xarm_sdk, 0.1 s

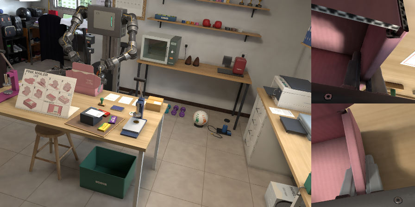R 564 -86 23, 49 -3 -87, -7 -100 0, 9. L 583 139 41, 51 -3 -86, 6 100 0, 9. Base. Camera 2468 926 914, -90 -12 -42, -19 97 13
right.set_servo_cartesian([564.5, -85.8, 22.8, -179.9, -29.4, -4.0])
right.set_gripper_position(69)
left.set_servo_cartesian([583.0, 138.7, 41.3, -179.8, 30.5, 176.6])
left.set_gripper_position(71)
base.move(0.0, 0.0, 0.0)

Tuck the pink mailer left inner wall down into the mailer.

right.set_servo_cartesian([565.2, -85.7, 18.6, -179.9, -29.8, -3.9])
right.set_gripper_position(0)
left.set_servo_cartesian([583.2, 137.7, 36.2, -179.7, 30.0, 176.6])
left.set_gripper_position(33)
